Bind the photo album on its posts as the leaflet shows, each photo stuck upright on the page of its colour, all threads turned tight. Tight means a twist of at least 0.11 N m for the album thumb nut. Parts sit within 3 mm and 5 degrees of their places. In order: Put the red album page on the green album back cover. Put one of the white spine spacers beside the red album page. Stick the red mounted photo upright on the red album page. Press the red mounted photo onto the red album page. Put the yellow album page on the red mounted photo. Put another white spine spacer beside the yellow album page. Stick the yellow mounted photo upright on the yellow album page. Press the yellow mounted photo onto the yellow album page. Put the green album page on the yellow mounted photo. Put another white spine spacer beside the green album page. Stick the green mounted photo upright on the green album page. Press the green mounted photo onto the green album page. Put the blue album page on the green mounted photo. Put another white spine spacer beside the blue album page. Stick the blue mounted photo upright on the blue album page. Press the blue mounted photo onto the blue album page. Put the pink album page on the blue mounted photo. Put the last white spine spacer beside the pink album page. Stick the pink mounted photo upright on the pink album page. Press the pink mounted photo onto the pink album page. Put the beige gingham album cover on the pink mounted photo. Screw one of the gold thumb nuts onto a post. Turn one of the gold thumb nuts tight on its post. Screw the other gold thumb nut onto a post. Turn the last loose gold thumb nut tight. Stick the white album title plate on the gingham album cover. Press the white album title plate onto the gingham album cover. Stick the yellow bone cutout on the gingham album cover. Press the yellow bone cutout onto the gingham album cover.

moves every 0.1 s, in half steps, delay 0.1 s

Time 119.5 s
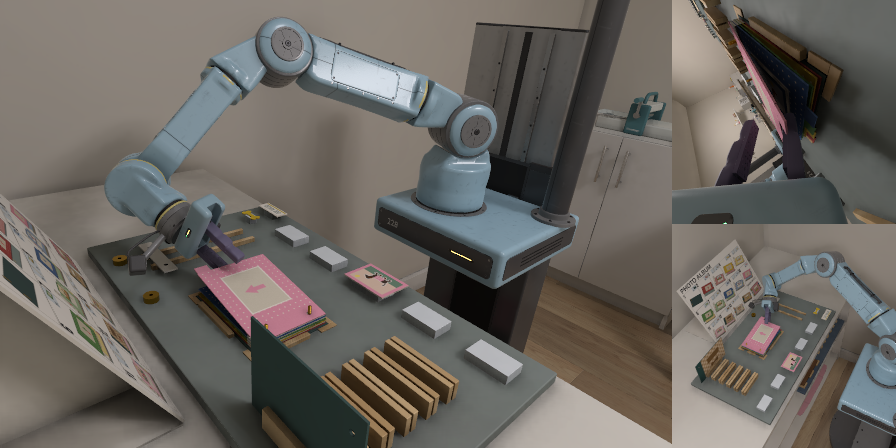C523 R464586403574556463453582532030e475509467

R480506521519498536500
R476502527520498535500
R473488530521496537500
R475464529520494539500
R469458525516482541500
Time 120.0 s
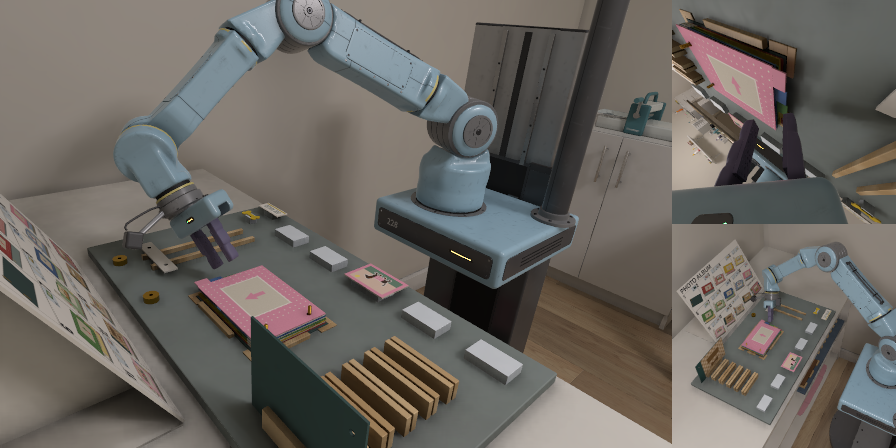C523 R458583410550584478428554543030e484493463

R458472523508462538500
R451490517502448532500
R448500516498442527500e495508498
R451504513494438524500e490514502
R449508512494438524500e492512501
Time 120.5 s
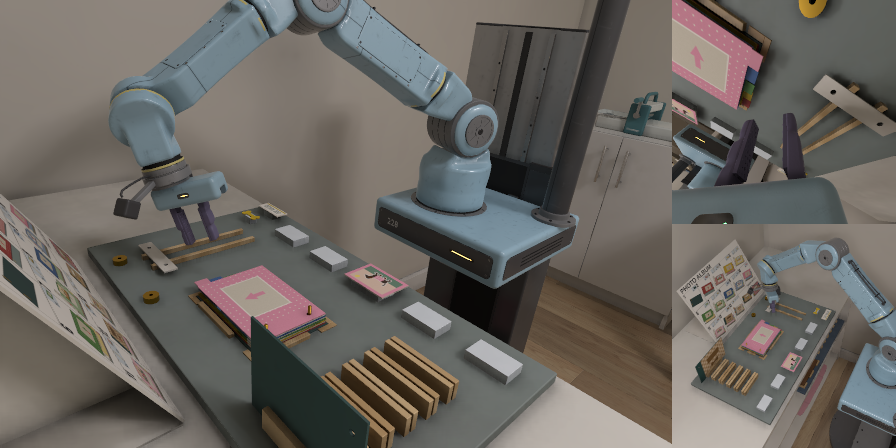C523 R445580415528596496404528502030e487490461

R449506512494438524500e493510503
R451504511494440524500e492506507
R452506510496442523500
R454504510496444521500
R462510507496454517500
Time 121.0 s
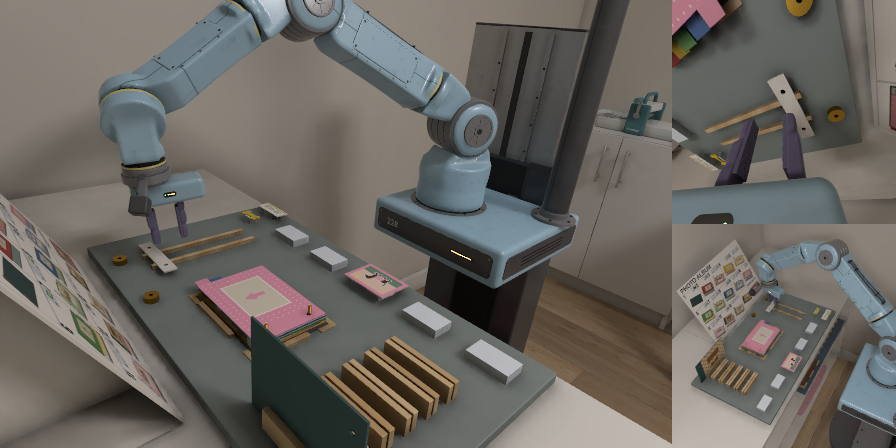C523 R431581418507600501415506447030e485492463

R474518506496470512500
R487518501499484507500
R496508500
hold
R500502500500500500500
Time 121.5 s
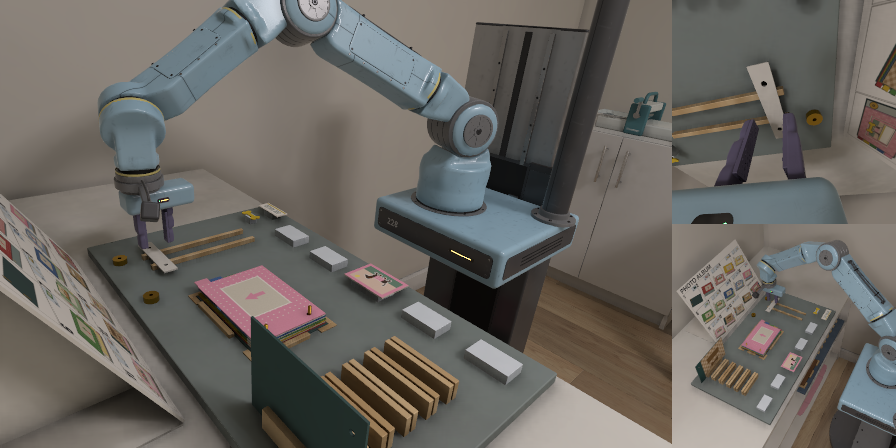C523 R427584418500600500424500435030e483494463

hold
R501510502
R501524502
R501532502
R503526501
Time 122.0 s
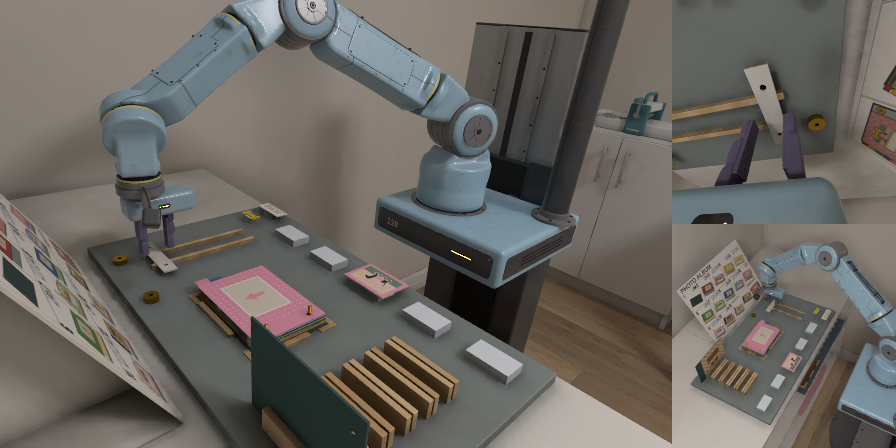C523 R427589419501600500424500435030e482496463

R503514503
hold
hold
R500500500500500500485
hold
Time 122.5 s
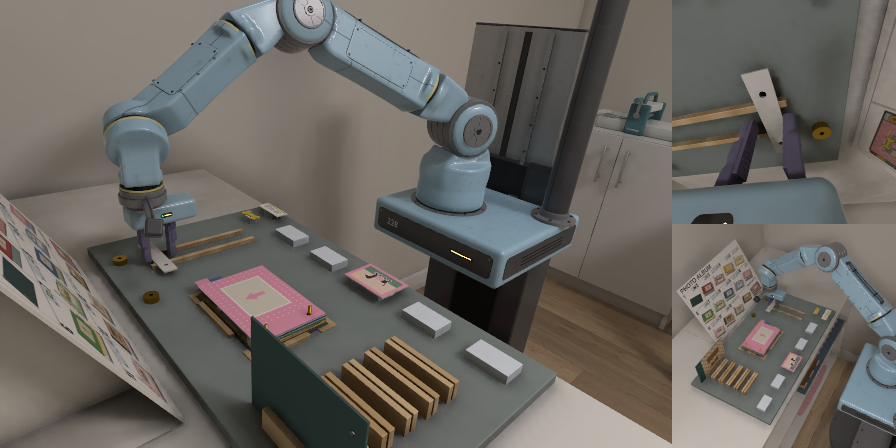C523 R428591419501600500424500435028e482497463

hold
hold
hold
hold
R500480500500500500490
R503462497500498500500
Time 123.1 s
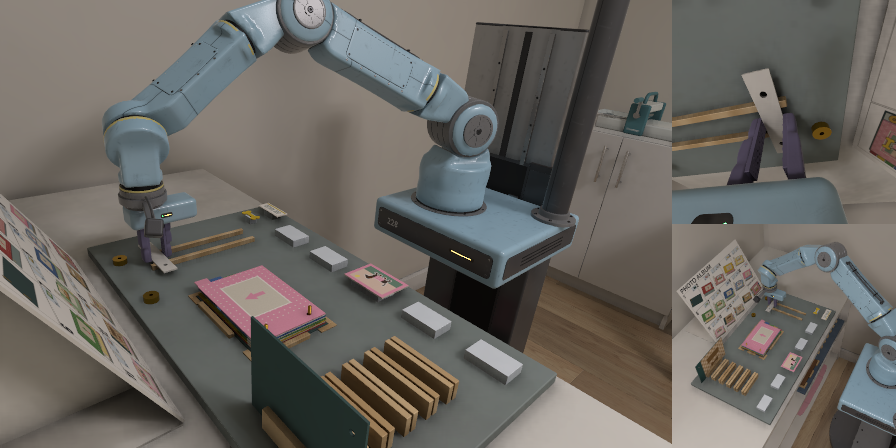C523 R428589419501600500424501435021e482496463

R520452486500484500500
R542456470500468500500e522464500
R562468456500456500500e524466495
R575486446500446500500e525472486
R580496442500442500500e524478480
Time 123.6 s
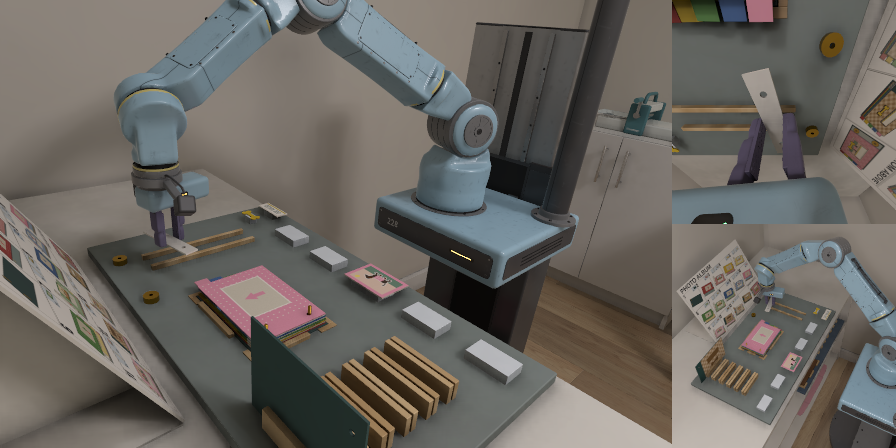C523 R440580410500600500449500414021e488487462

R580496442500442500500e523482478
R578494443500442500500e521486477
R580494442500442500500
R582494441500442500500
R581496444500442500500
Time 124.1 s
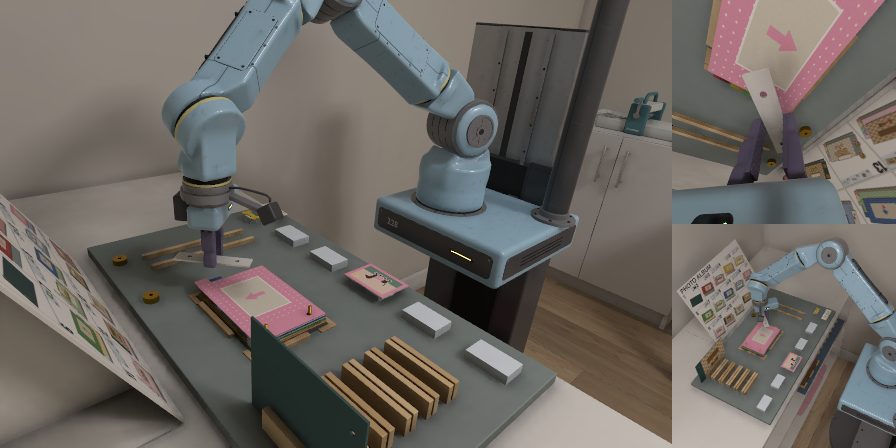C523 R463579394500600500503500400021e495483455

R580496442500440500500
R579496445502442499500
R577496446502444499500e516504470
R574498447500448500500
R557506460499458498500
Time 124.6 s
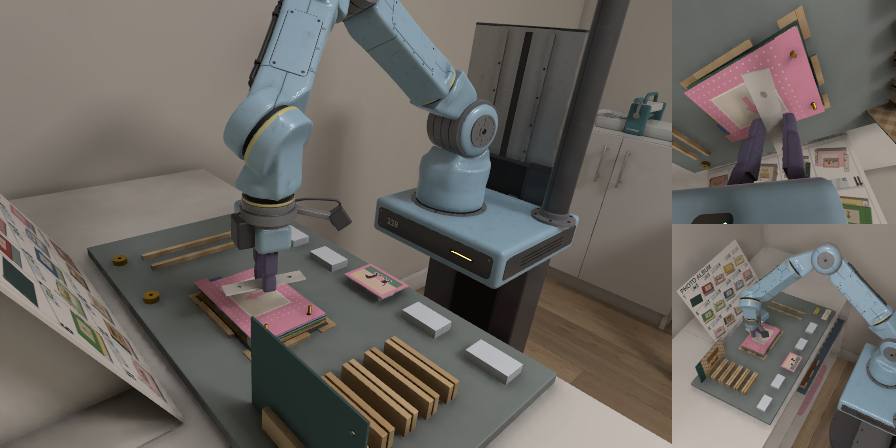C523 R484577379500600500554501416021e500483446

R539518474499472498500
R518526486500486500500
R507528495
R500518500
hold
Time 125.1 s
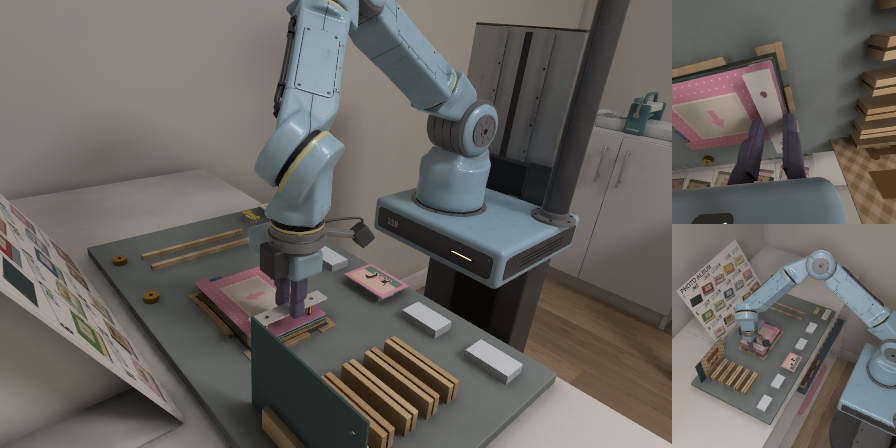C523 R490583375500600501565500424021e500486442

hold
R500500500
R500504500
R498508501
R498512501
R500512500
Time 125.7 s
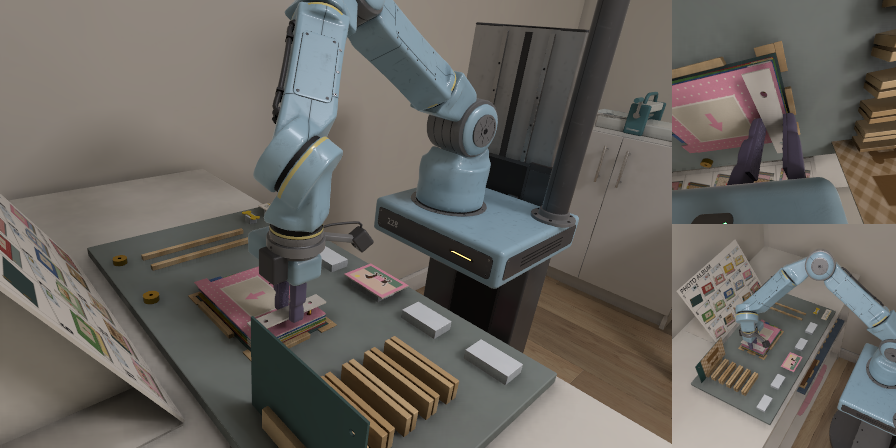C523 R489585375500600500565500424021e500487442

R502510499
R500512500
R500512500
R500510500
hold
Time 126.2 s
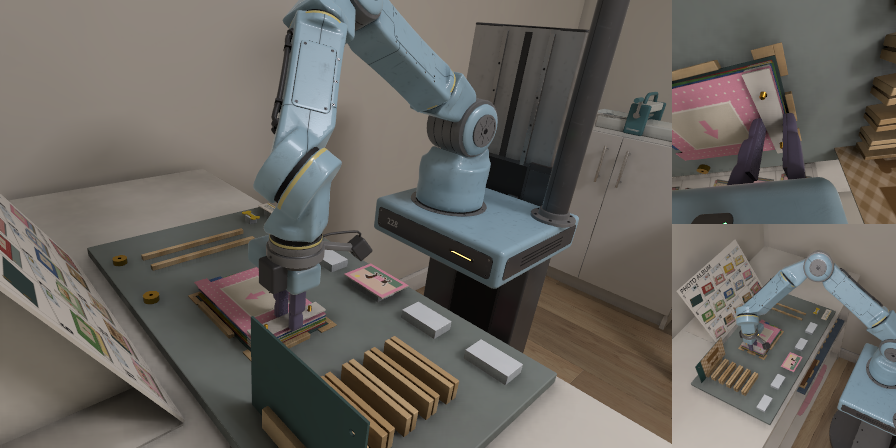C523 R490588375500600500565500424021e500489441

hold
R500500500
hold
R500500500500500500510
R500500500500500500507
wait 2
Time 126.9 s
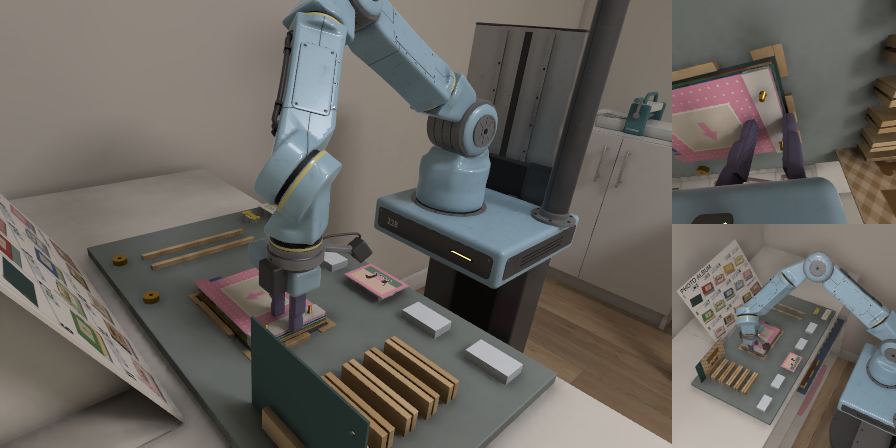C523 R490588375500600500565500424028e500489441

R500498500
R501492497
R503480497
R505462502498506501500
R507448512498516501540
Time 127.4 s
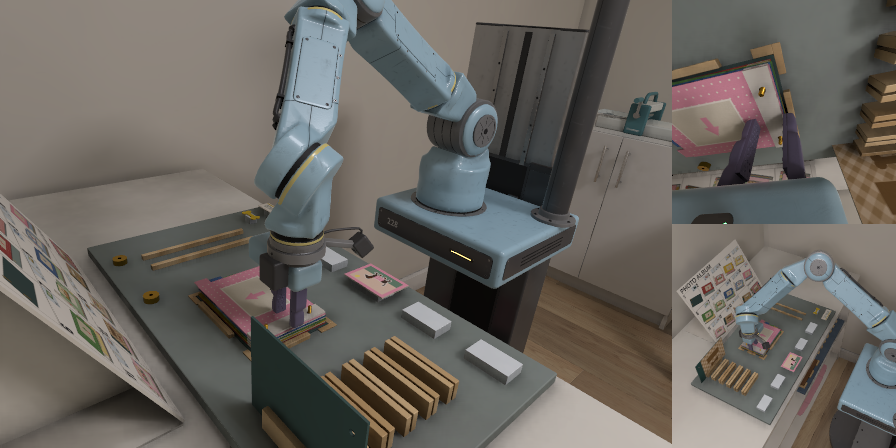C523 R490583375500600500564500423028e501486442

R517458526500536500540e517460526
R529480536502554499540
R533494541500564500500
R533500541500564500500
R531506541500564500500
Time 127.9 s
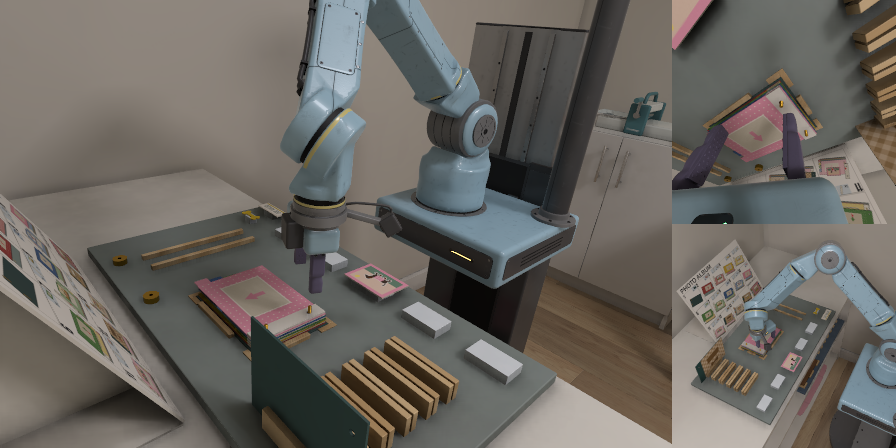C523 R497578384500600500520500402070e508475447

R533506541500564500500
R535504540499564498500
R533504539499564498500e527474509
R533504541502564499500e529476508
R533504541502562499500
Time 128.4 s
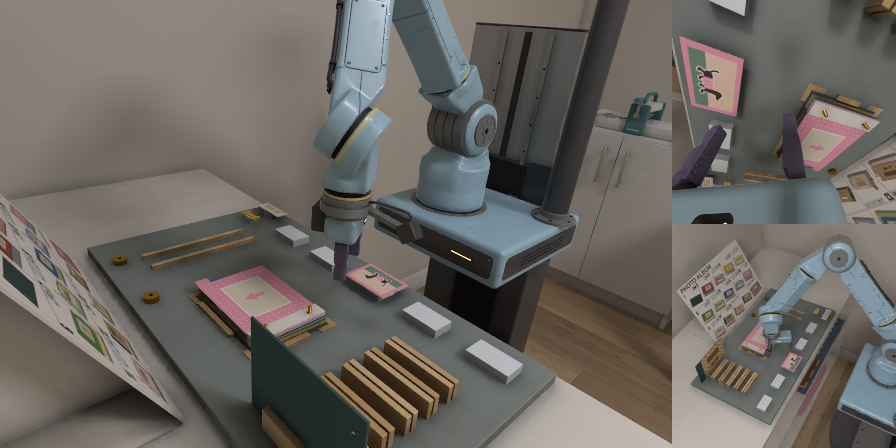C523 R507579396500600500460500408070e517467449

R532506537500560500500
R529506534500556500500
R521514526500540500500
R512520515500522500500
R505516507502510499500
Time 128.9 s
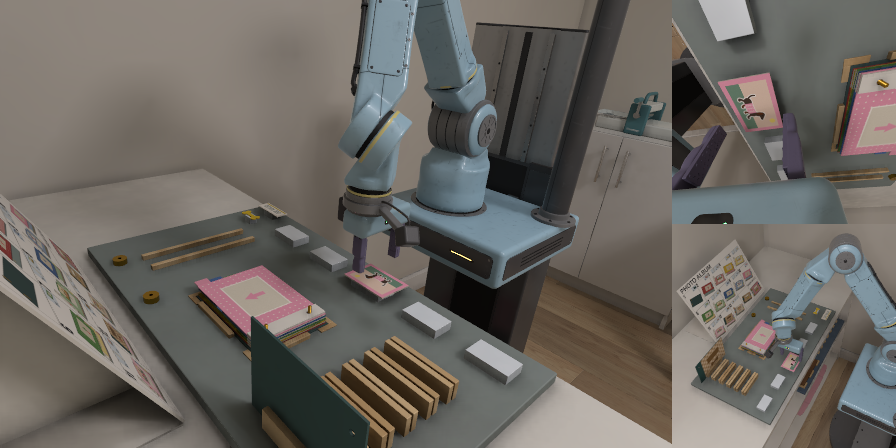C523 R513582403500600500425500433070e524463448

hold
hold
hold
R500518500
R503534501
R503532501
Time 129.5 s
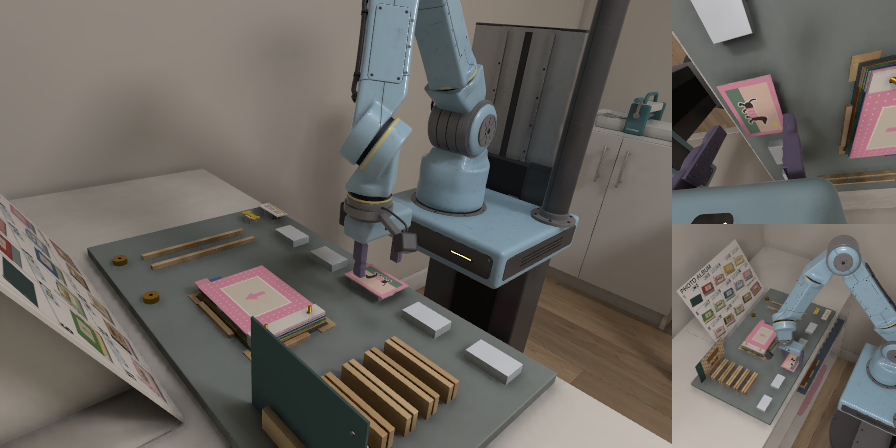C523 R513586404500600501424501435070e523466445

R504518505
R503508503
hold
hold
R500500500498500501487
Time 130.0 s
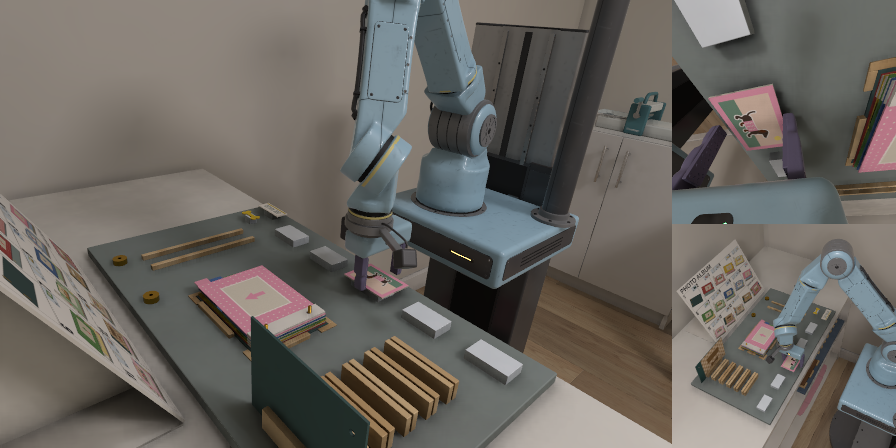C523 R514589404500600501425501434070e523467443

hold
hold
hold
R497500499500500500495
hold
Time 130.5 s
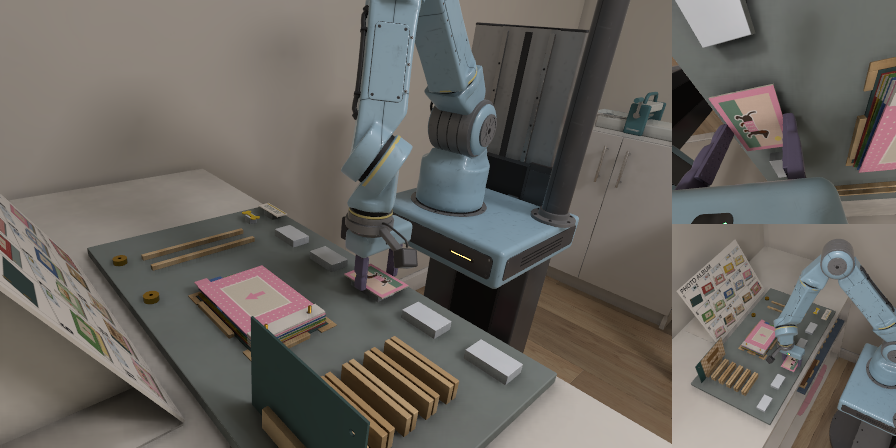C523 R514589404500600500425500434059e523467443

R500500500
hold
hold
R500482500
R497464499
R480454493
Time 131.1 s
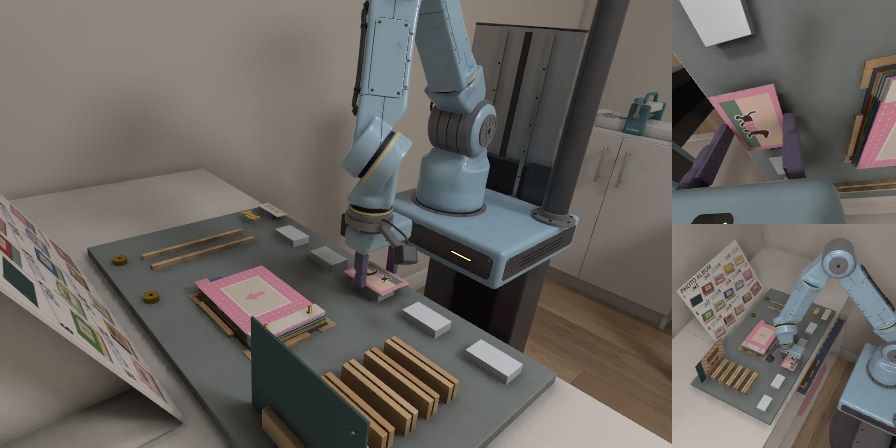C523 R514585404500600500425500434059e524465446

R455456484e480492532
R427474473
R407492466
R398502461
R395502462
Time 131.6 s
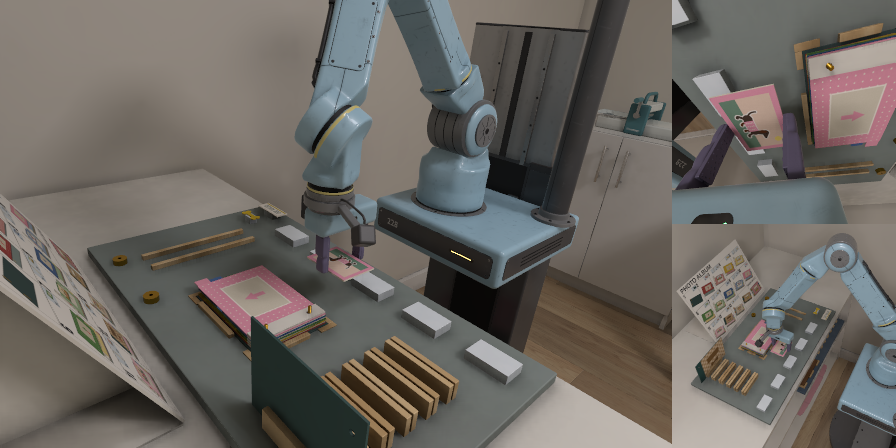C523 R494579396500600500425500434059e514469449

R396502462
R404502463e451550490
R424510472
R445520481
R472528490
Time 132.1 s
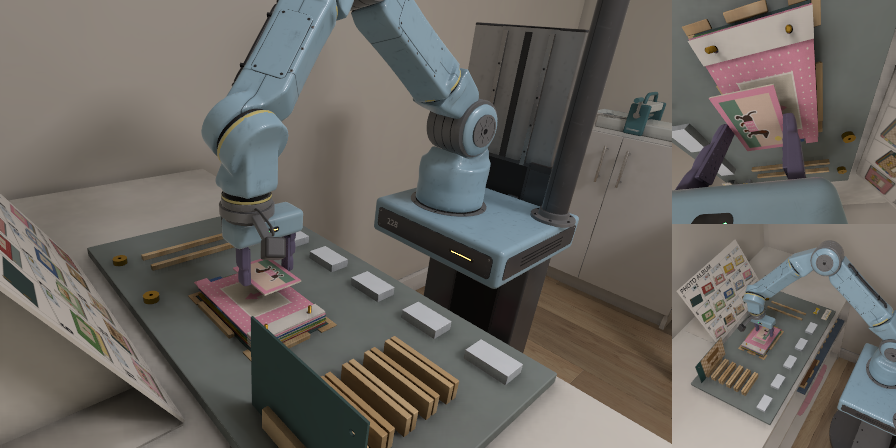C523 R470582388500600500424500434059e502482445

R491528495
R499518498
hold
hold
hold
R500508500
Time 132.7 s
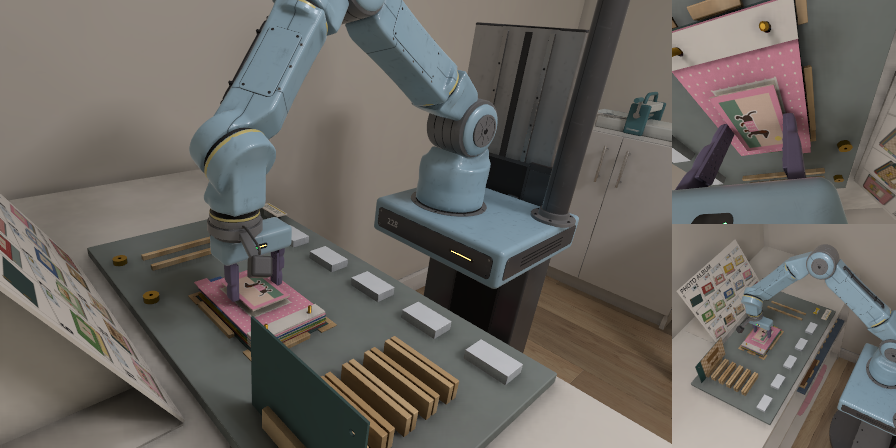C523 R469586387500600500424500434059e501484444

R500516500500500500510
R500514500500500500509
hold
hold
hold
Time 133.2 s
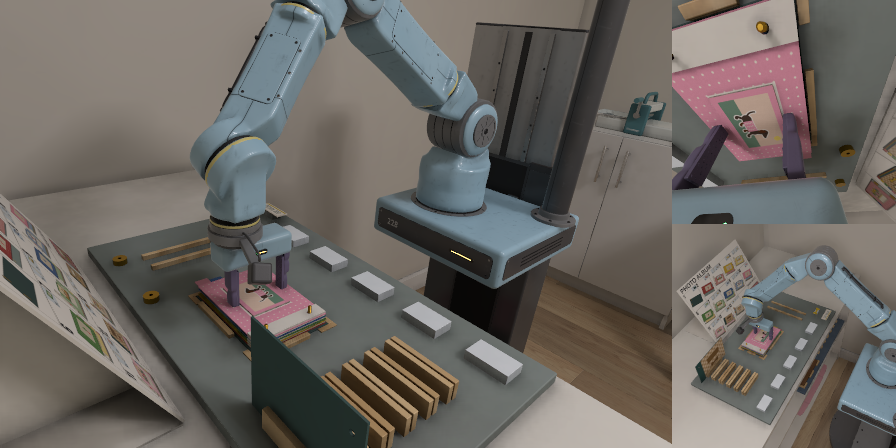C523 R469588387500600500424500435068e500485443

R497494499
R497488499
R509490507
R523494519
R530496527
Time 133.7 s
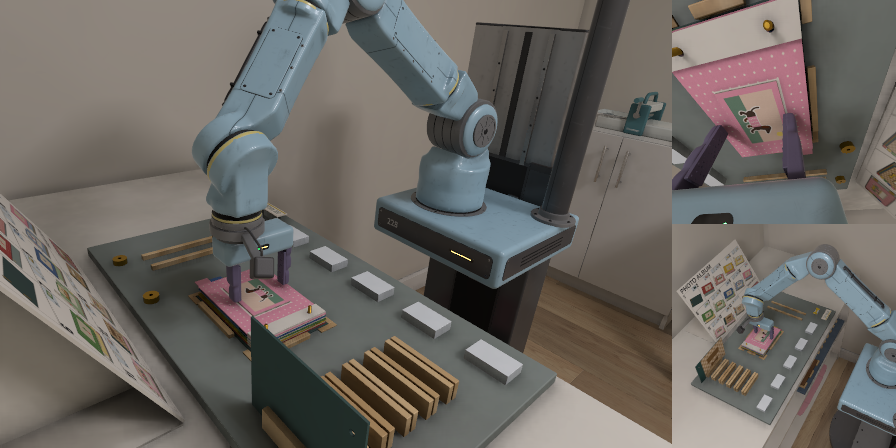C523 R471586389500600500424500434068e502483445

R527498526
R520504518
R509508507
R503510501
R500510500
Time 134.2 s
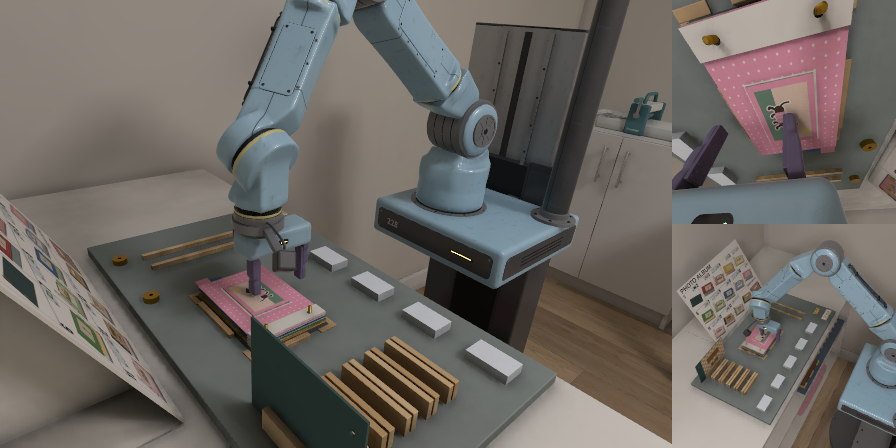C523 R476587393500600500424500434068e504480446

hold
R500506500
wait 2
R500496500
R500484500
R500466494497500497500e497486520
R500454485491500493460
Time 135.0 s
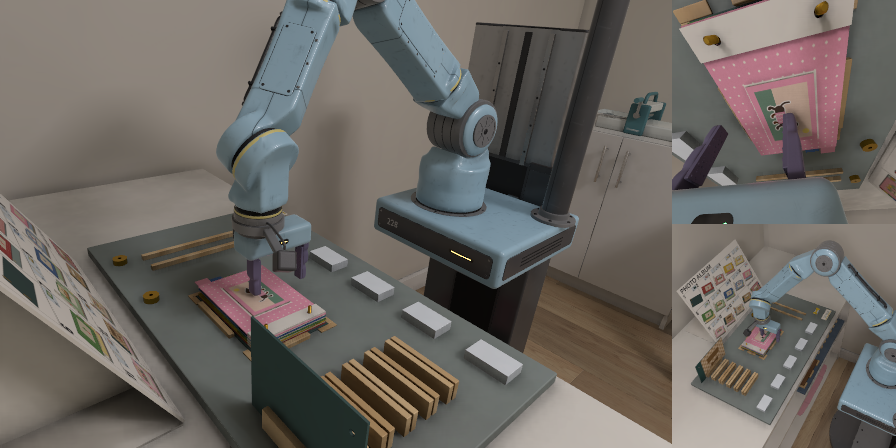C523 R476585393500600500424500434068e504478448

R500464461477500479460
R502480439463500467460
R499490432457500463460
R500490429455500462500
R500492429455500462500
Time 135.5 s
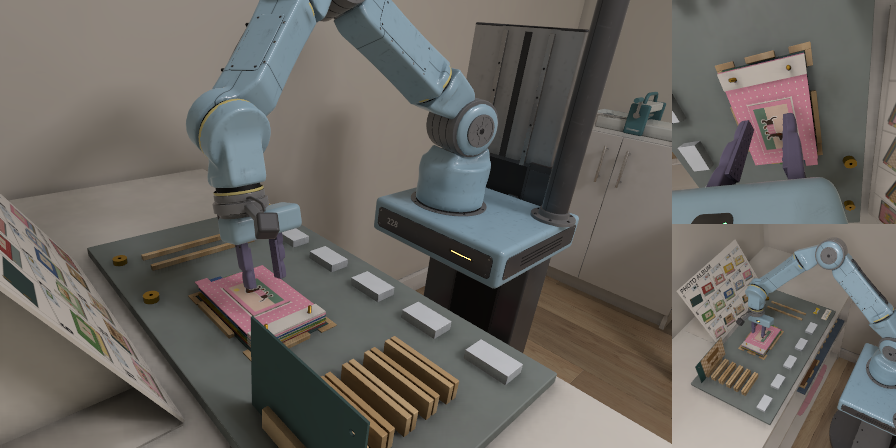C523 R476577379524593472424500435021e489488458

R498492430455500462500e427600533
R498490430454498460500
R496488431452500461500
R497488432455500462500
R499488438458500465500
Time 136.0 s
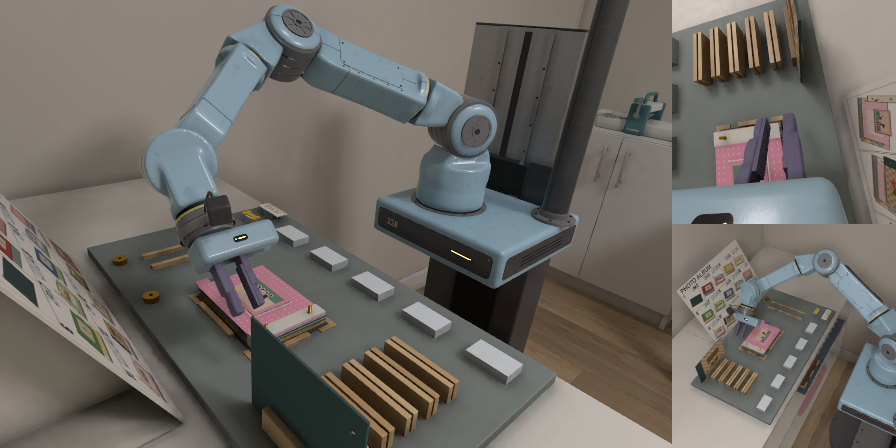C523 R475574360553559439424500435016e474517463

R498494451467500472500
R498496468477500481500
R500498485487502490500
hold
hold
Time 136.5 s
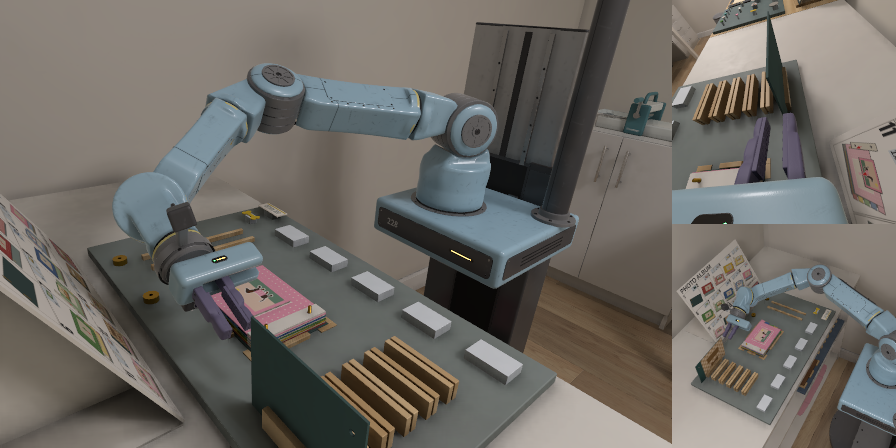C523 R475573351561534428424500435016e472531461

hold
R511508485
R526514473
R533518465
R531514468
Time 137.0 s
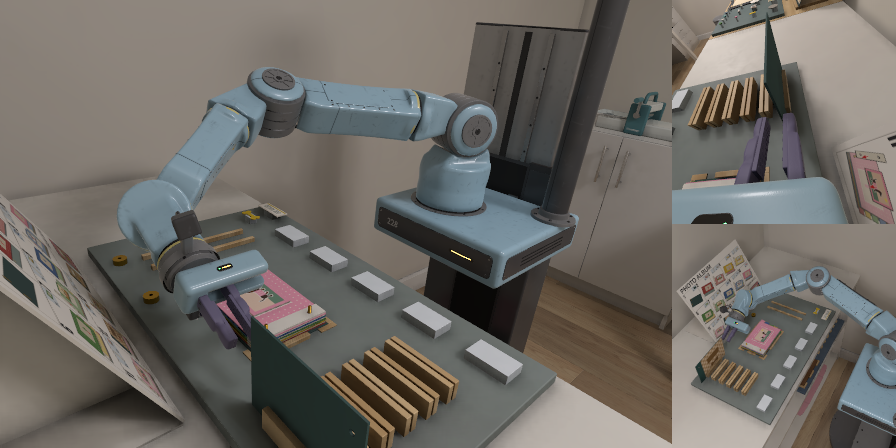C523 R478575347561534428424500435016e473532457

R527512476
R521510487e501510493
R511506496e499508498
R504502499e500502500
Re500500500
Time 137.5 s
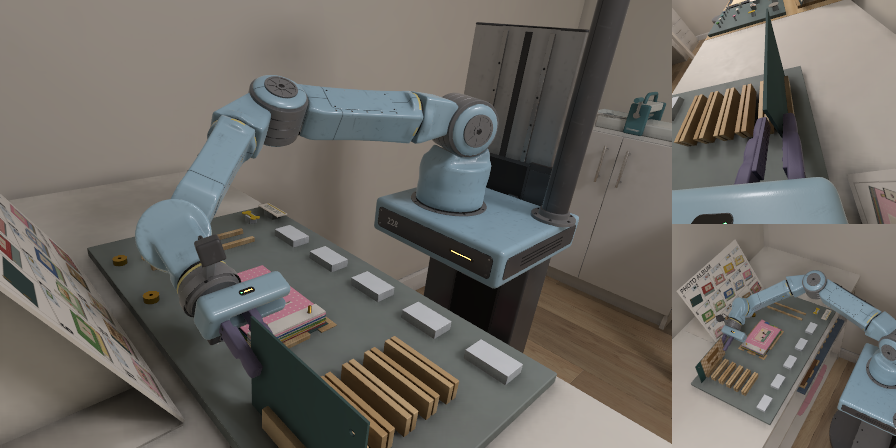C523 R484577343561534428424500435016e474534454

R500498500500498500484
hold
hold
hold
hold
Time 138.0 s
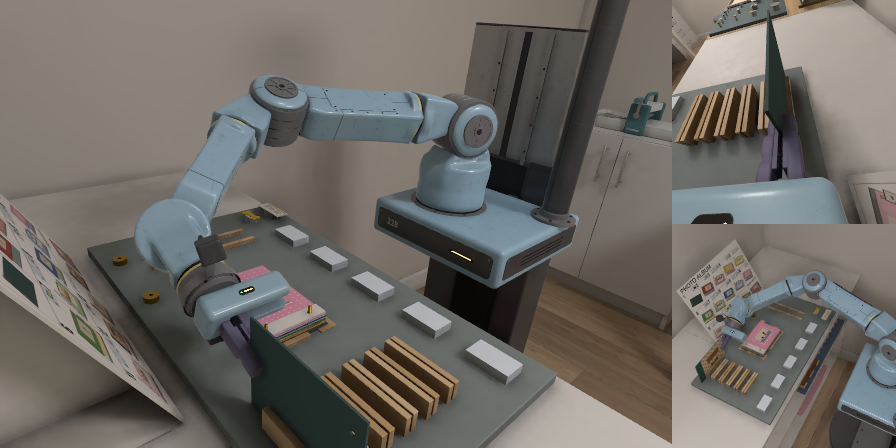C523 R484577343562534429424500434002e474534454

hold
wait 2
R496482506
R488462513
R474448532
R459452549
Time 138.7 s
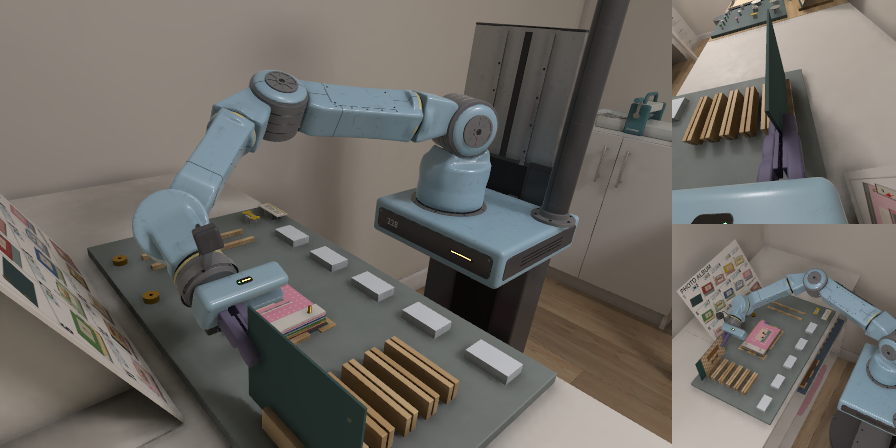C523 R482571345562534429424500434001e473529457

R439466569
R426484585e481492566
R423492593501500497500e481500566
R427494593506500493500e487496559
R449502583522502478500e492496540
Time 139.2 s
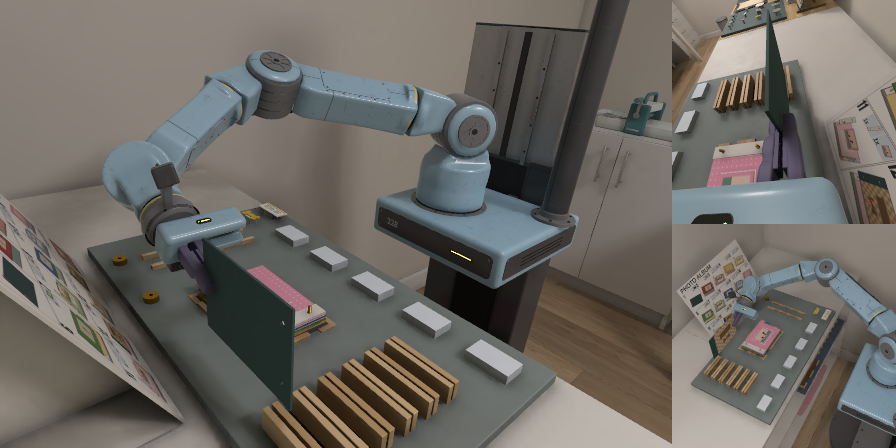C523 R464565367562534429424502435001e469525474

R474508569535504464500
R495512553543504457500
R509512544544502454500
R513514538544502454500
R512512536542504455500
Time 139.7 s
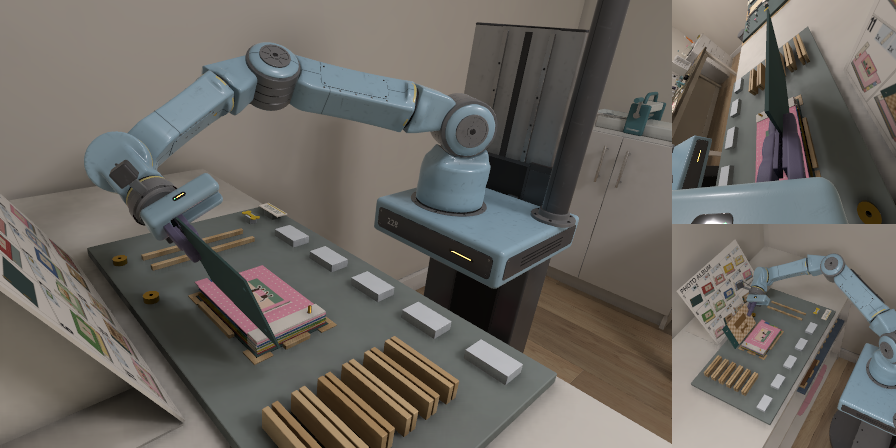C523 R460567383572533439432549446001e469523476

R512512536544504454500
R512512536544504454500e497510503
R511512534542504455500
R512512536542504455500
R514510535542502455500
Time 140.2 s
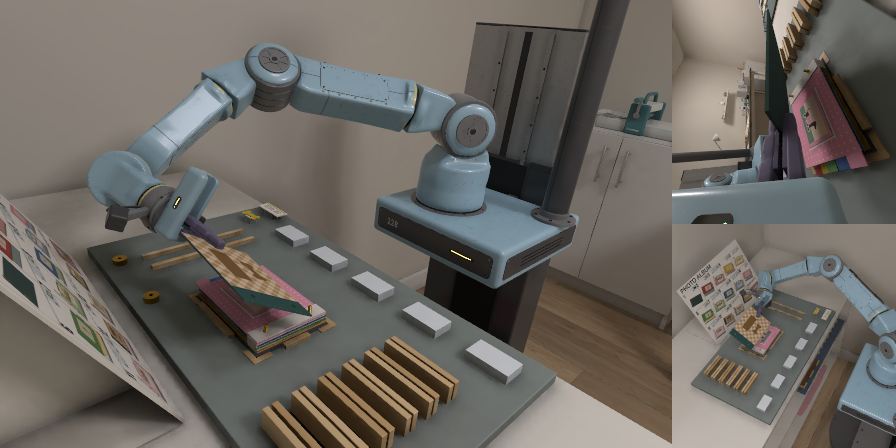C523 R463571394582523448461589478001e469524477

R511510534541502456500
R507518527533502465500
R506528519523502476500
R504532509512502487500
R501532504
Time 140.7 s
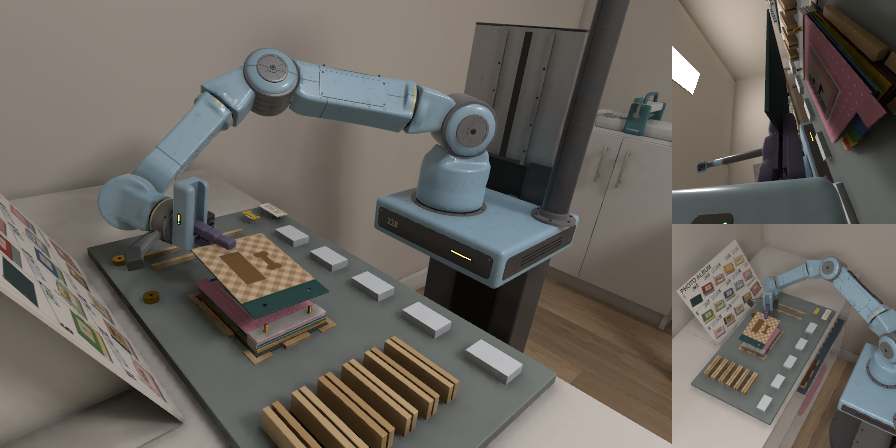C523 R466576401587511451492599508001e468528477

R500518500
R500506500
hold
hold
hold
R500504500
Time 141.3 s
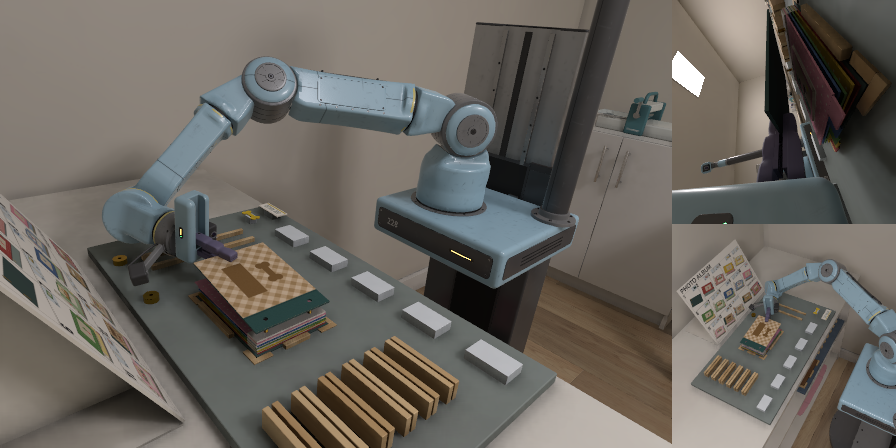C523 R466579401587511451492599509001e468529477

R502506499
R502508499
R503508501501500502500
R500508500503500503500e500502504
R500504500505500502500
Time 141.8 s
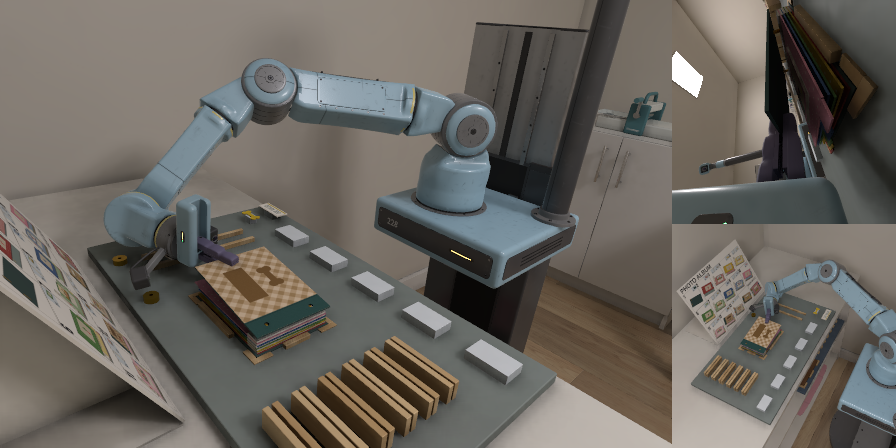C523 R466581401587512451491599510001e468530477

R500502500503500503500
R500500500
hold
hold
R500500500500500500524
hold
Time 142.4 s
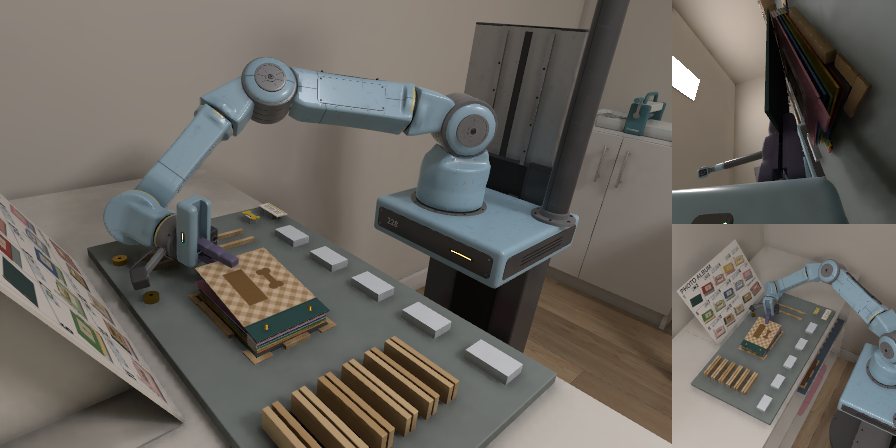C523 R466582401586514452490599511001e468529477

hold
hold
hold
hold
R500500500501500502500
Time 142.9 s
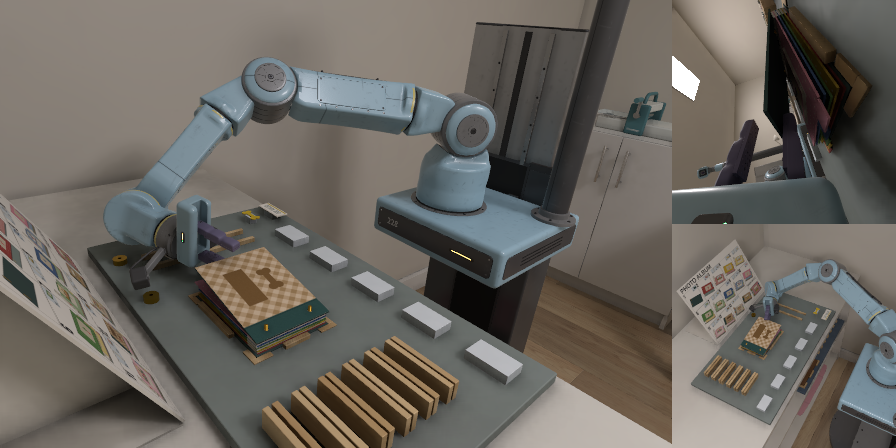C523 R466582401586514452490599511030e468529477

R498504501506500510500
R497506503513500521500
R496508506516498528500
R494510507519498531500
R492510507520498533500
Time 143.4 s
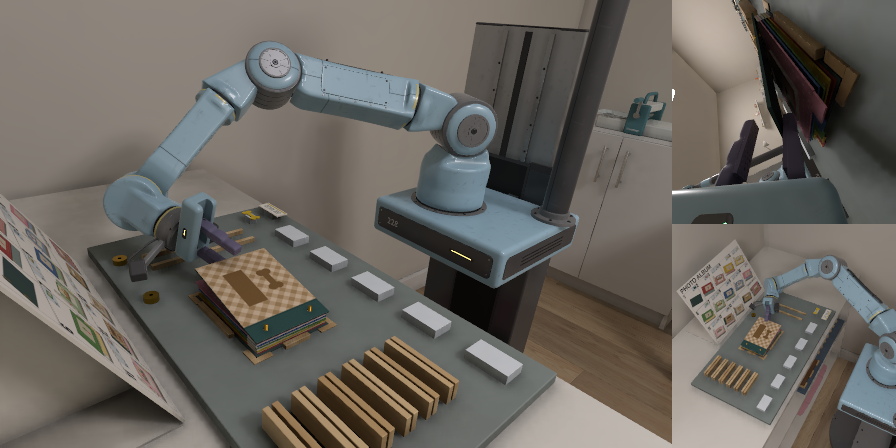C523 R465583402582536455471593522030e470519474

R490510508520498535500
R489508511520498535500
R488506513520498535500e521448487
R484504519520496533500
R479500523520496533500
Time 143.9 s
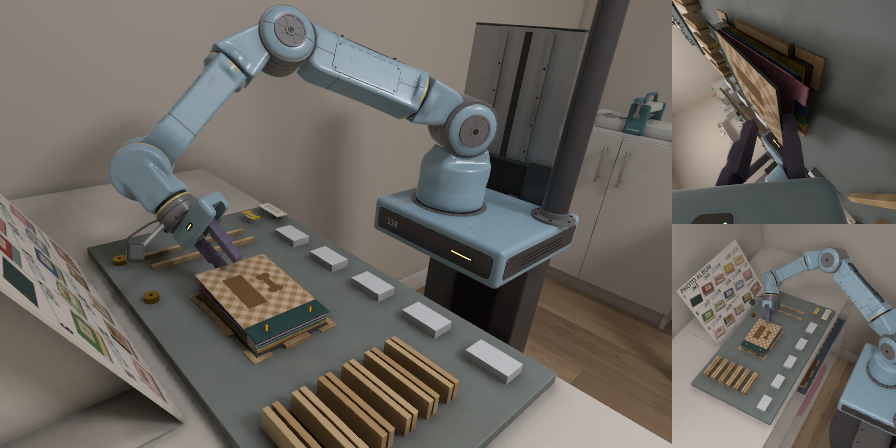C523 R462586405566568467443573537030e476505470

R476484527521498537500
R476468527520494539500
R477464518514478540500
R477470507507458540500
R477486496500436537500
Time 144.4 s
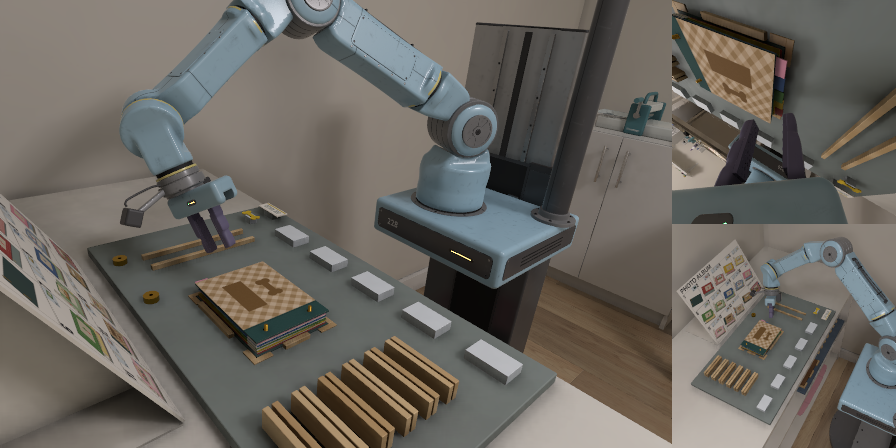C523 R455579411539591486415541532030e486489465

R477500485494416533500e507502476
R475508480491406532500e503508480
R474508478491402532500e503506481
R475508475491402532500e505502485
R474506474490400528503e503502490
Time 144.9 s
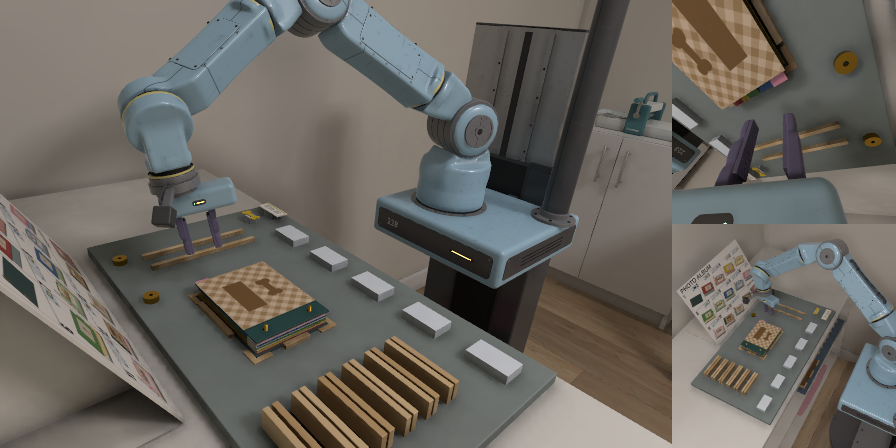C523 R448580406513599501415512449030e488490460

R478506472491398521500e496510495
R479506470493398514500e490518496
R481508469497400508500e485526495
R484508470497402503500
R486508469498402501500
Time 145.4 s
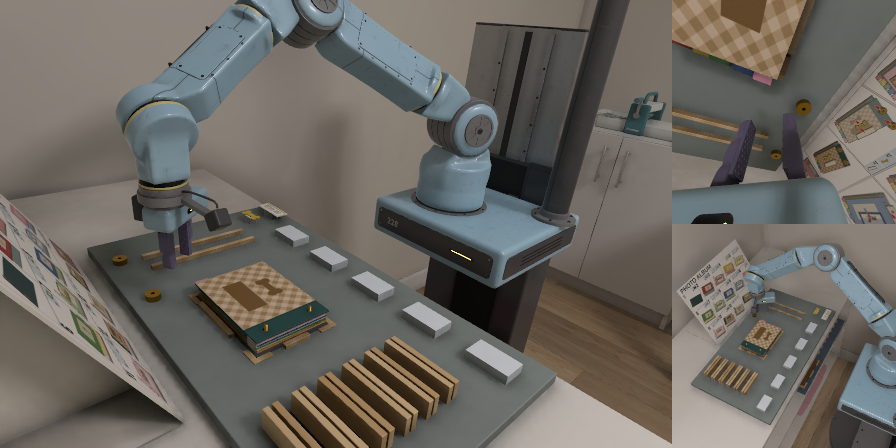C523 R443582397500600500493500400033e484495458

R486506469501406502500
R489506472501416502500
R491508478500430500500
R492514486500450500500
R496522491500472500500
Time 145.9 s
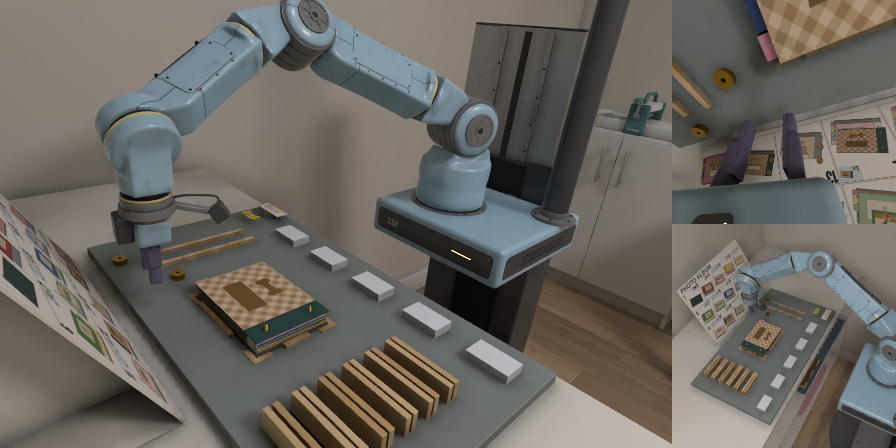C523 R440584391500600500560500420033e482503454

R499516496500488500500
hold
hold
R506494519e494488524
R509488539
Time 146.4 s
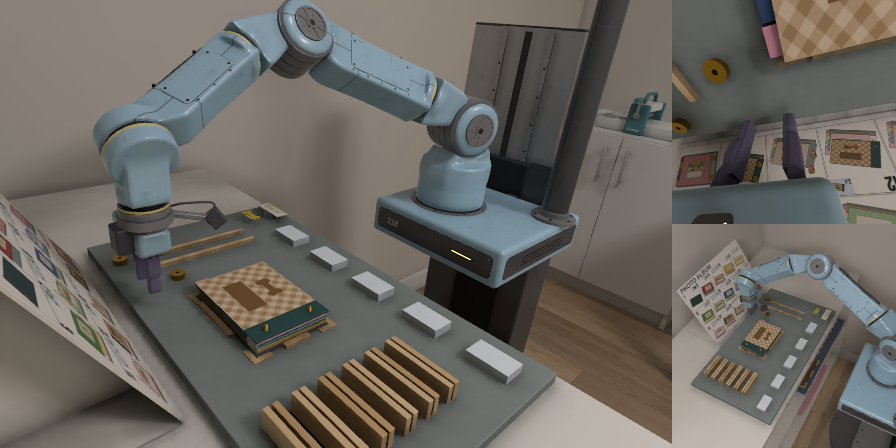C523 R440586392500600500565500424033e481504455

R512490558
R516498562
R518506555
R514510540
R508508520
